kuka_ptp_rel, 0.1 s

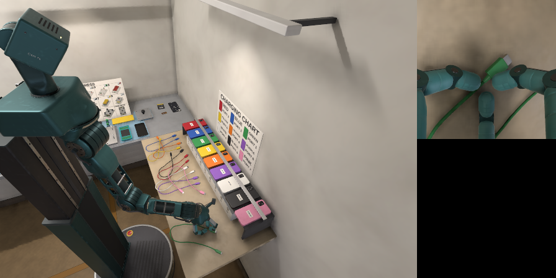R joints 15 7 94 32 -89 66, 499 -68 9, 40 -21 -89, 1 -97 23, 16, tips 0 -16 136, 14 8 137, -14 8 136. Torso joints 767. Base. Camera 445 -524 1016, 5 74 -67, 100 -4 3

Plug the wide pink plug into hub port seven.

PTP_REL {A1 0.04, A2 -0.29, A3 1.37, A4 0.08, A5 -1.07, A6 0.33}
GRIP(16.1)
